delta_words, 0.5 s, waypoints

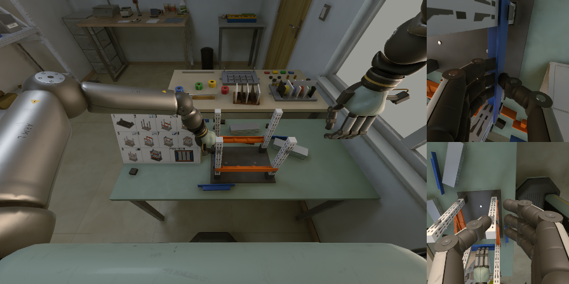R 366 323 303, 1 100 0, 2 0 -100, 16, tips 0 -18 144, 23 16 146, 0 16 146, -23 16 147. L 2 585 402, 35 94 1, -94 35 2, 0, tips 0 8 145, 23 -7 146, 0 -6 146, -23 -6 146. Base. Head 0 52. Camera 1443, 0 79 62, 100 0 0

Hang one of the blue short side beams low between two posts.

R down 1 away 1 open 10t500496500i500504500m500504500r500505500 L down 1 away 1 tipaway 0t500500500i500500500m500500500r500500500 B500500500
